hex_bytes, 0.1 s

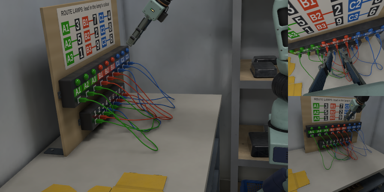R -59 211 1344, -63 76 18, 27 0 96, 27. Base. Camera 570, -2 32 95, 100 7 0

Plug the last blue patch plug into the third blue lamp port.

done
